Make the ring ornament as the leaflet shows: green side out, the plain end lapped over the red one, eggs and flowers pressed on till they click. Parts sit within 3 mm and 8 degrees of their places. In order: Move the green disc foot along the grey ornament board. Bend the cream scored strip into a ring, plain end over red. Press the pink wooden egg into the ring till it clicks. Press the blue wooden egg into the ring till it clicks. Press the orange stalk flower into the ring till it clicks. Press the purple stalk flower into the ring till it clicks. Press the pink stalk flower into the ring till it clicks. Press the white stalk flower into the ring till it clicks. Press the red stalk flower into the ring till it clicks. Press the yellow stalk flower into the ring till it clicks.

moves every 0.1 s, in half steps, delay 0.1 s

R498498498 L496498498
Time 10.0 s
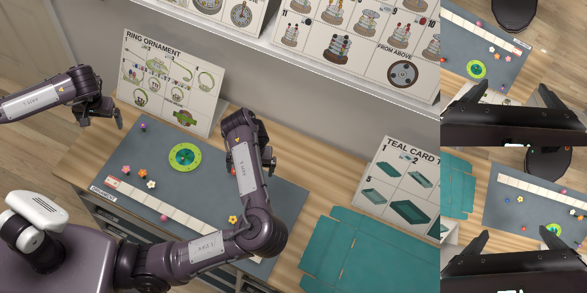C561 R522819405500600500401500511110e522742330 L407817445500600500401500511110e349744398

B500498495
B499491482
B498483466
L509498493 B497476452
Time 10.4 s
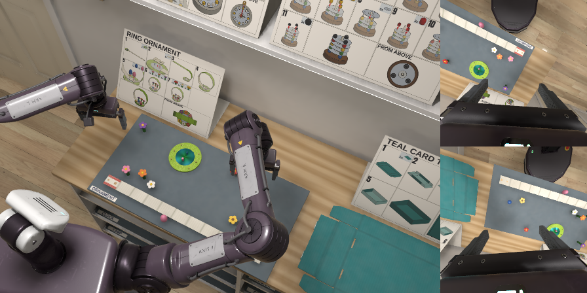C561 R527819400500600499401500515110e524742327 L413818445500600500401500515110e353744399

B496471441
B495468435
B495468434
B495470439
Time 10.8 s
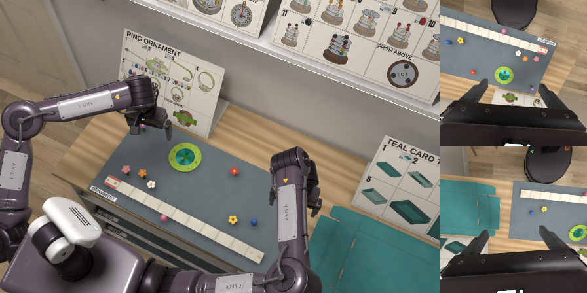C561 R556820372499600500405500533110e537742303 L452817436500600500405500533110e380744403

B496475448
B497481461
B498489477
hold
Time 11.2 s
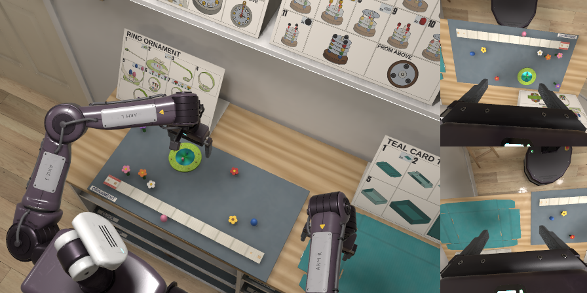C561 R572819345499600500411499546110e544742278 L479817424499600500411499546110e406744402

hold
hold
hold
hold
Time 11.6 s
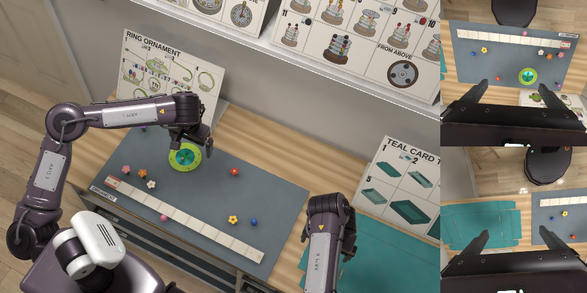C561 R571819346500600500411500546110e545742276 L479818425500600500411500546110e408744402

hold
hold
hold
hold
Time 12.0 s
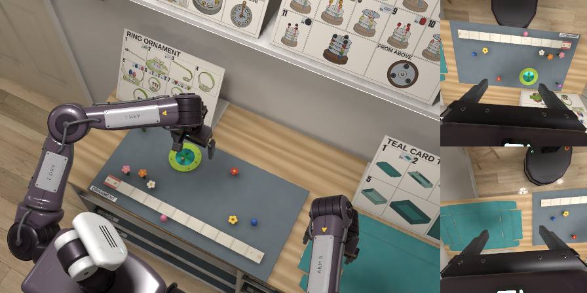C561 R573820345499600500411500546110e545742276 L480817424500600500411500546110e409744401

hold
L494506506498530498460e501486490
L491514511498560496460e495474484
L489516515498570494460e491482489
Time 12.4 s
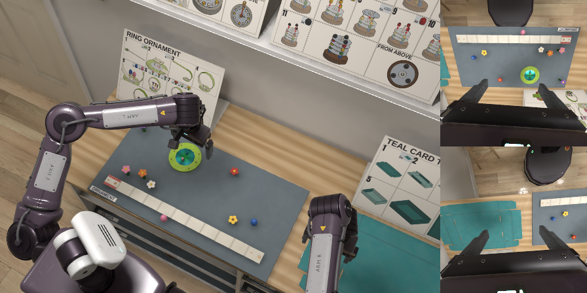C561 R572819345500600500411500546110e545742276 L479819426501600499420501559110e408742401

L487516515496568494500e492494497
L487516517496568494460e494504506
L487518517499570492472
L487518517499570492500
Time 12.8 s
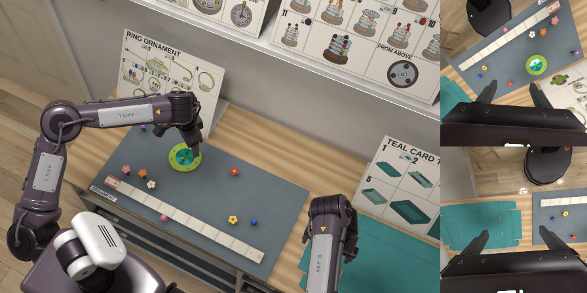C561 R572819345500600500411500546110e545742276 L477822429504600496461506592063e405740400

L489518515501568492500
L489518515503568490500
L487518515503568490500e495514512
L487518517503568490500e497526518
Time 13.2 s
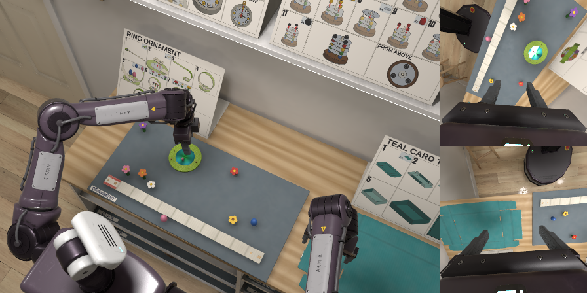C561 R572819345500600500411500546110e545742276 L475827433508599493514506599057e402740401

L487520517503568490500e497526518
L489522517503570490500e499524516
L489522517505570490500e499524516
L489522515507568488500e497522514
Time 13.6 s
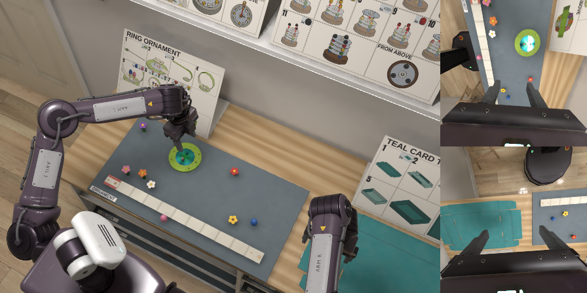C561 R572819345500600500411500546110e545742276 L473832437510599490562502578057e400745405

L489520515507568488500e495522514
L487522515507568488500e497526516
L487524517507568488500e499524512
L487526517507568488500e501524512
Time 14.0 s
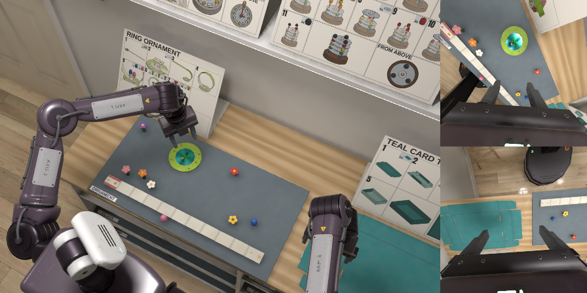C561 R572819345500600500411500546110e545742276 L471837441513598488593492537057e398749408

L489524517509568487500e499524512
L489524517509568487500e499524512
L487526517509568489500e501526510
L487526517511568489500e501526510
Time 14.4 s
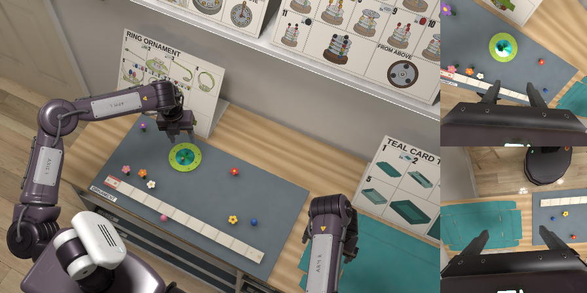C561 R572819345500600500411500546110e545742276 L469843445516598487597482485057e396754411

L487526517511568487500e501522508
L487526517511568487500e504520506
L487528517513568487500e505524508
L489528517513568487500e505526508
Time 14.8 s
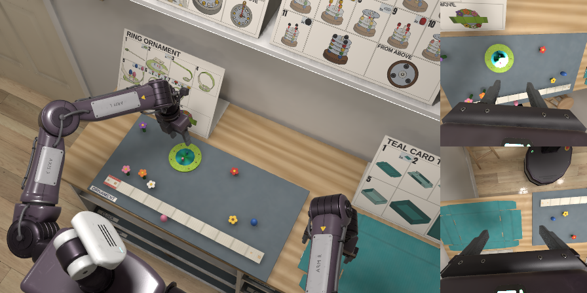C561 R572819345500600500411500546110e545742276 L467849449518597486574477437057e396758412

L489528517513568487500e505528508
L487530517513568487500e505532508
L487530517513566487500e508528507
L487530517515566489500e508530507
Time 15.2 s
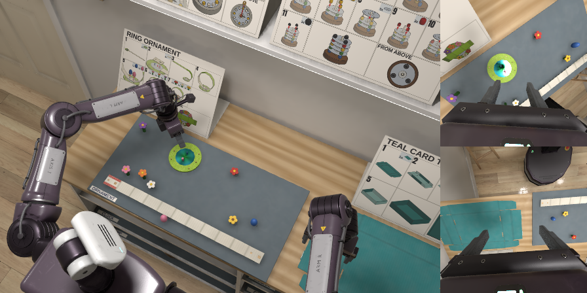C561 R572819345500600500411500546110e545742276 L465857454520597485524481405057e395765415

L487530517515568489500e512528505
L489532517515568487500e514526503
L489532515515568487500e512526503
L489534515515566489500e516532503
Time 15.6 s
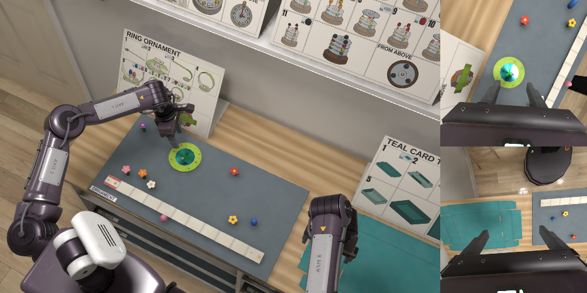C561 R572819345500600500411500546110e545742276 L463864458521597485472492404057e396770416

L491536513515562489500e514530503
L498546504511538493500e518534499
L504552496504512498500
L504532494
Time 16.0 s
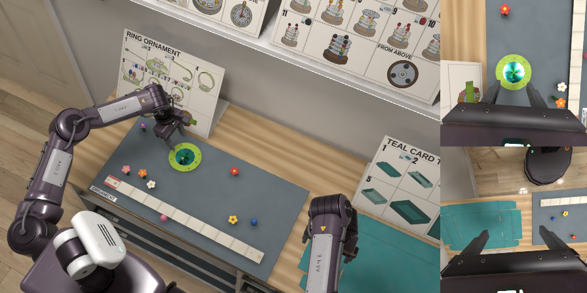C561 R572819345500600500411500546110e545742276 L462872460522597486445500416057e397775416

L500510496500500500500
hold
hold
hold
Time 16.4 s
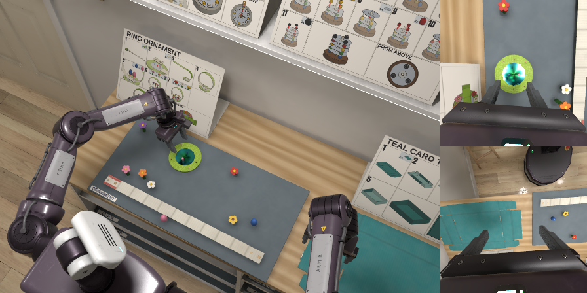C561 R572819345500600500411500546110e545742276 L463875460521597486445500417057e399778416

hold
hold
L496498498
L494496496
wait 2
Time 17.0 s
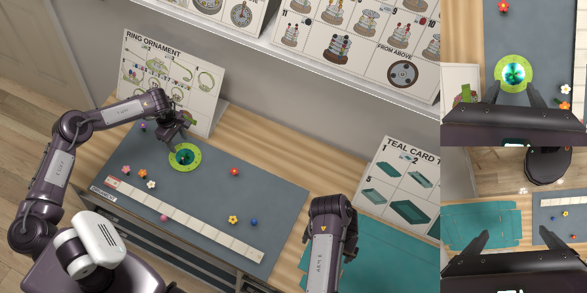C561 R572819345500600500411500546110e545742276 L463875459522597486445500416057e398777416

hold
L504530494500494500500
L513558491500490500494
L513562489500492500500
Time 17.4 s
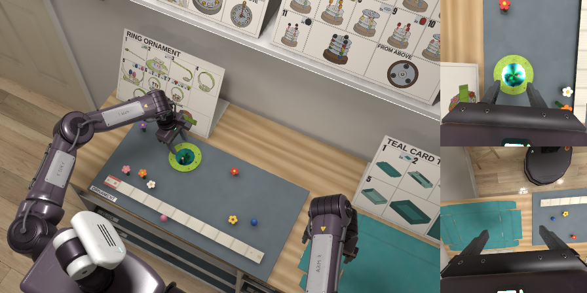C561 R572819345500600500411500546110e545742276 L464880459522597486448500415057e399779416

L511550491
L507542492500498498504
L504534494
L502518494
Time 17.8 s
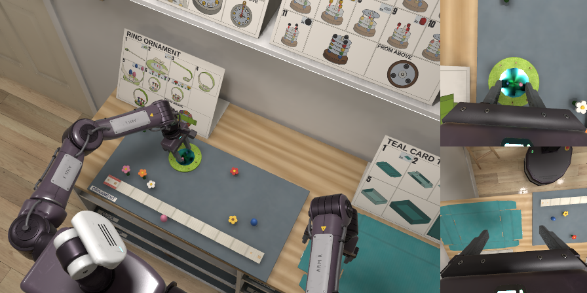C561 R572819345500600500411500546110e545742276 L467892457523596487450500413051e404788415

hold
hold
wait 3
L496500498500500500460
L496500498500500500460
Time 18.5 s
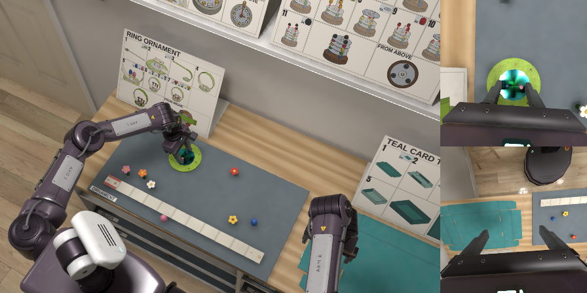C561 R572819345500600500411500546110e545742276 L467892457523596487450500413051e404789415

L496498498500500500460
L496498498500500500460
L496498498500500500464
hold
L498488498
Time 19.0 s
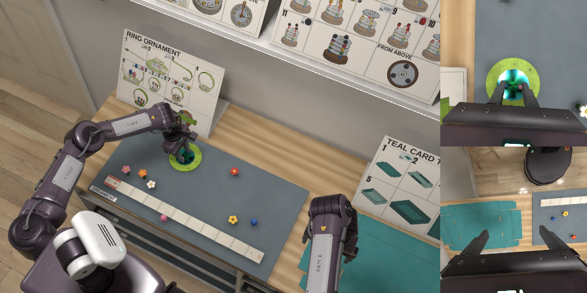C561 R572819345500600500411500546110e545742276 L467892457523597487450500413036e404789415

L498472500
L496452498
L496434496
L499434492496488502500
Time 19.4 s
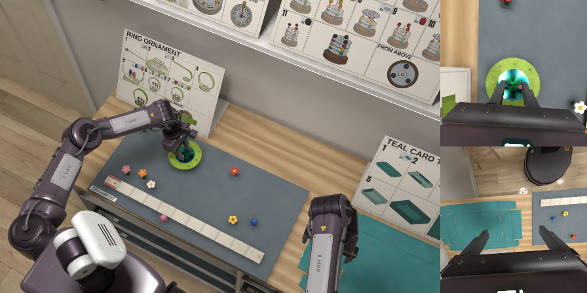C561 R572819345500600500411500546110e545742276 L467887457523597487450500413036e402785416

L501454486489464507500
L505474480485446511500
L508484478483438513500
L508490476483436515500
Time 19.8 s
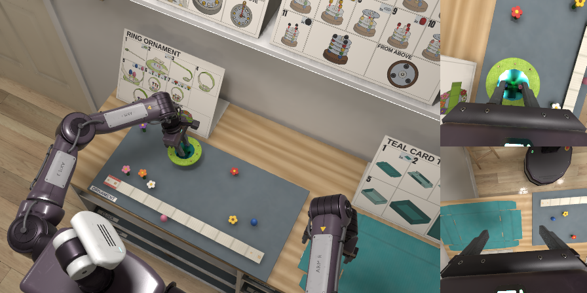C561 R572819345500600500411500546110e545742276 L468876455521597486473492404036e400780416

L506492474483434515500
L506492474485434515500
L506492476485434517500
L506492474485434517500
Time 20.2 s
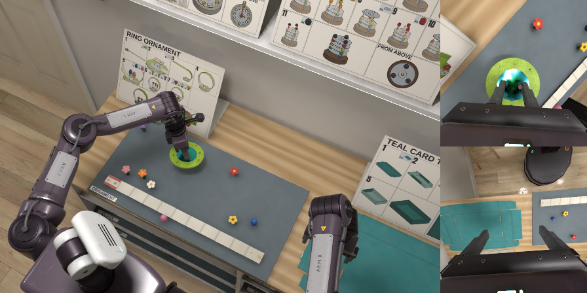C561 R572819345500600500411500546110e545742276 L470875450518597484523480405036e402782416

L506494474487434517500
L508494476489434517500
L508494474489432517500e520502495
L506494474489432517500e520492497
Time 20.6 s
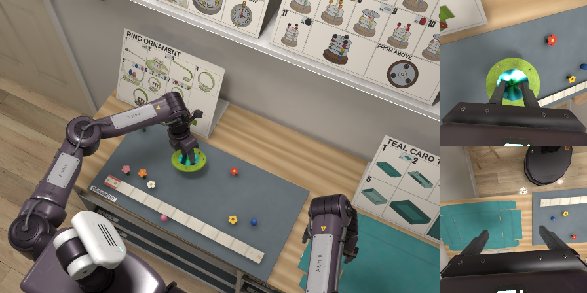C561 R572819345500600500411500546110e545742276 L473874445514597482569477431036e405785415

L506494476489434517500e523490492
L506496476491434517500e522494496
L506496476491432519500e525498492
L506498476491432519500e527494490
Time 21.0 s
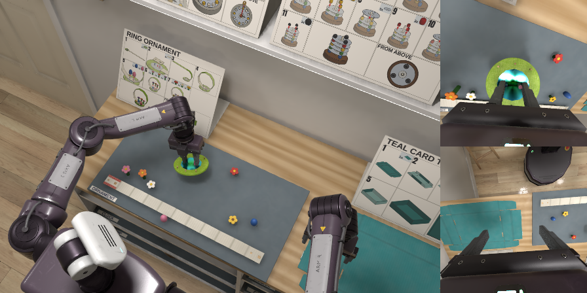C561 R572819345500600500411500546110e545742276 L475873440510597480596485477036e407783414

L506498476493434520500e525494494
L506496476495434520500e525496494
L506498474495432520500e523496494
L508500474495432520500e527496492
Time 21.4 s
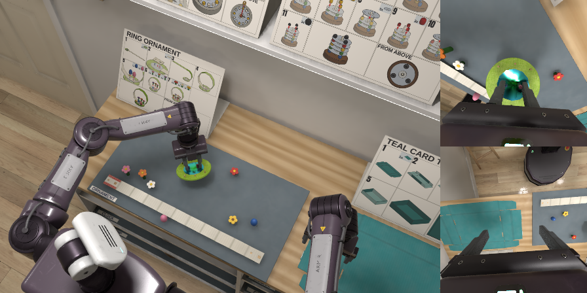C561 R572819345500600500411500546110e545742276 L477873435506598479596500528036e411782413

L506500476495434520500e527498490
L508498476497434520500e527496492
L506500476499432520500e523498490
L506502476499432520500e523500490
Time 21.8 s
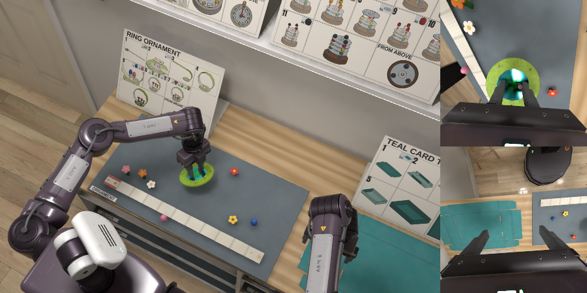C561 R572819345500600500411500546110e545742276 L479873430503597478569514571036e414780411

L506502476499434520500e527498486
L506502476499434520500e527502484
L506500478501432520500e525504486
L506504476500432522500e529508488
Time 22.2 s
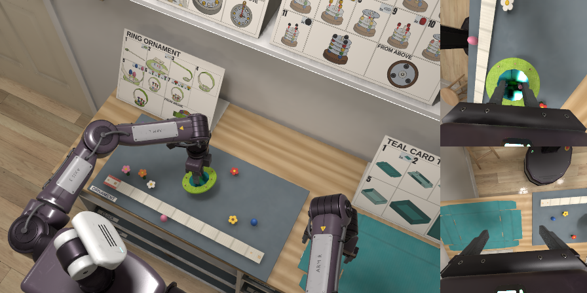C561 R572819345500600500411500546110e545742276 L481874425499597477522522595036e418779410

L506504476502432522500e531502484
L506504476503434520500e525504486
L506502478505434520500e527504486
L504506476504432522500e530512480
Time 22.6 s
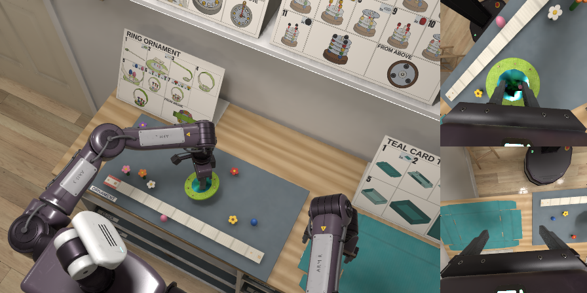C561 R572819345500600500411500546110e545742276 L483875421495597477468520593036e423780407

L506504478505432520500e527508484
L506510476507434521500e528508478
L503514480507436521500e530516480
L503522484505450516500
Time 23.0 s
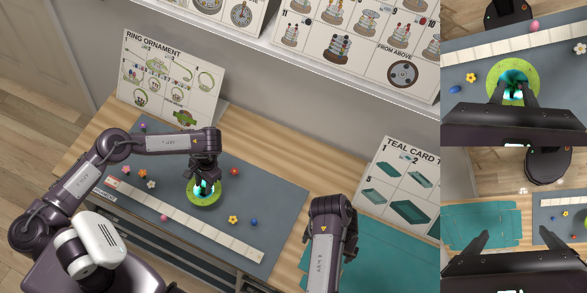C561 R572819345500600500411500546110e545742276 L485877416490597477424508565036e427781404

L501534490
L496546494
L496550498502500498500
L496544498
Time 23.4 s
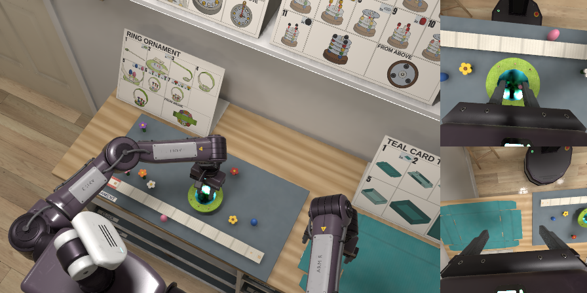C561 R572819345500600500411500546110e545742276 L486884414488596477412500547036e431787401

L496532498500500500500
L496518498
hold
hold
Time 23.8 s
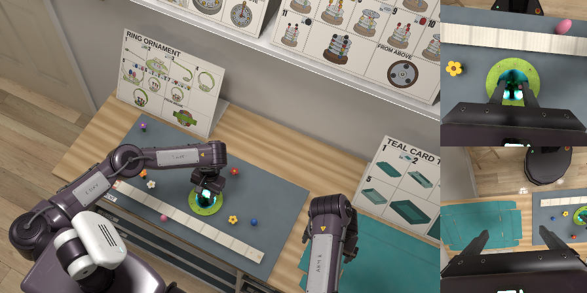C561 R572819345500600500411500546110e545742276 L486892414488597477411500547036e433793399

hold
hold
hold
L494498498
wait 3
L494498496500500500515
hold
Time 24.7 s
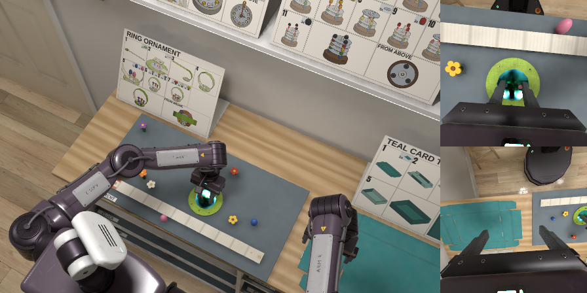C561 R572819345500600500411500546110e545742276 L486892414488597477412500547036e433793399

hold
hold
hold
hold
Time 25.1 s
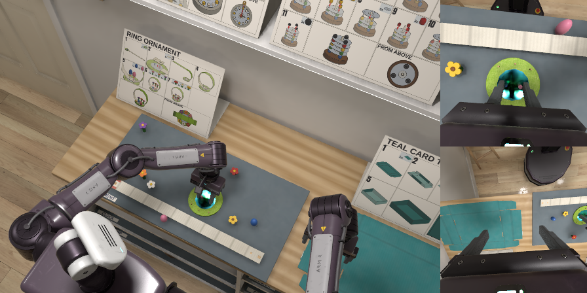C561 R572819345500600500411500546110e545742276 L486892414488597477412500547047e433793399

L496486500
L500466504
L501438510502500496500
L499406516505502492500e472436526
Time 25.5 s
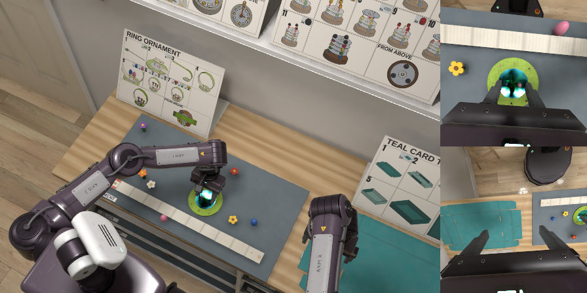C561 R572819345500600500411500546110e545742276 L487889414488597477412500547051e433791399

L491392515507506486500e445426538
L483392509514510479500e414432548
L480394505518512473500e392440546
L478382504520514467500e387438534
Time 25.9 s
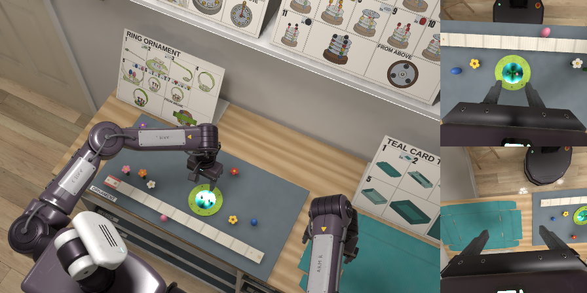C561 R572820345499600500411500546110e545742276 L485865418500599486415507552051e412772411

L476376502521518463500e382442522
L476372500523518462500e381450509
L476370500523518462500
L476368502523518462500
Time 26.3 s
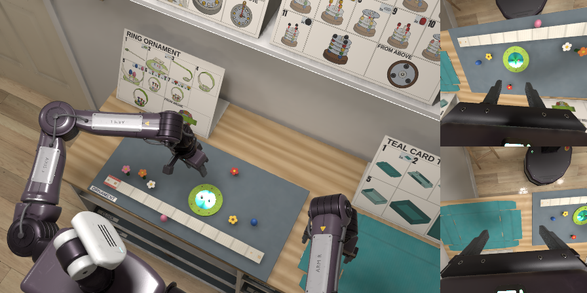C561 R572819345500600500411500546110e545742276 L481841419523597500424518563051e391763414

L476370502523518462500
L474370502525518462500
L474366502525518462500
L472364502525518460500
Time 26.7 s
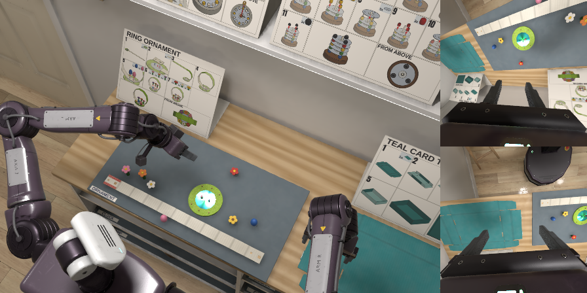C561 R572819345500600500411500546110e545742276 L476811419552585512441526576051e366759411

L472366500525518460500
L472366500525518460500e420518464
L472364500525520458500e425520460
L470362498527520458500
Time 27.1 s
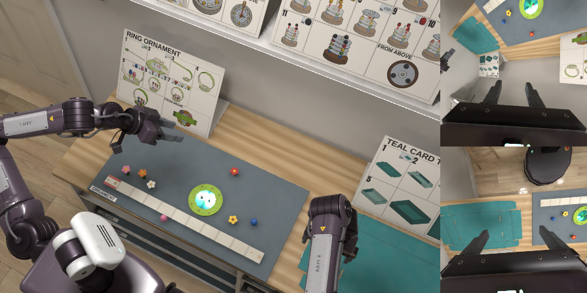C561 R572819345500600500411500546110e545742276 L470782420577562518460525588051e346762404

L468364498527520458500
L468364498527520456500
L466362498527520456500
L464362495527520454500
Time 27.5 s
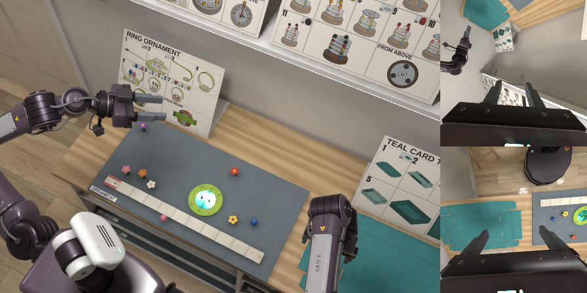C561 R572819345500600500411500546110e545742276 L464751420594530514481515597051e334768396

L464370493525520456500e481512483
L476420494516512473500e491504491
L490472497507504490500
hold
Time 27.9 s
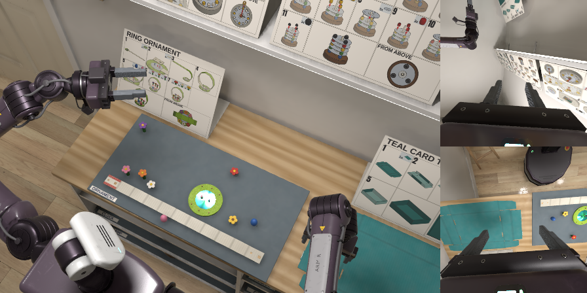C561 R572819345500600500411500546110e545742276 L457726419600501505495500600051e329771393

hold
hold
hold
hold
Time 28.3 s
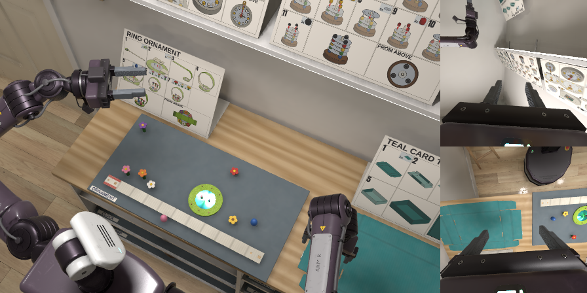C561 R572819345500600500411500546110e545742276 L457726419600500504496500600051e329772393

hold
L500500498
L502500498
L502500498
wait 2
